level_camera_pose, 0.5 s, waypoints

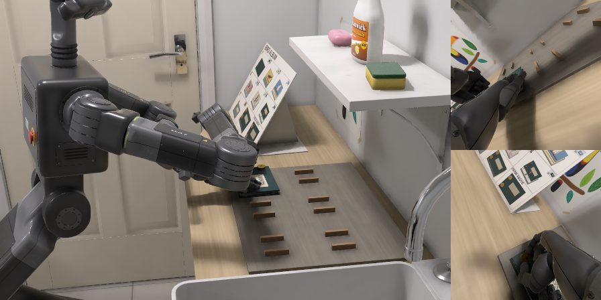R 21 756 1585, -1 100 0, 76 0 65, 9, tips 17 30 107, 19 63 108, 7 44 64, -10 41 57, -21 41 52. L -26 792 1455, 21 98 5, -95 22 -23, 30, tips 56 -104 74, 27 -144 97, 4 -153 101, -18 -145 97, -40 -123 85. Base. Camera 1560, -1 40 92, 100 3 0
R505689646499600500576500565009t500500500i500500500m500500500r500500500l500500500 L493698614521598505405522477030t500500500i500500500m500500500r500500500l500500500 B500500500

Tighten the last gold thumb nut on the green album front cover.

R505689646500600500600500493000t503521488i504479486m500500499r499500499l500501499 L493700614515599504404516477015t500501500i500501501m501525521r500501501
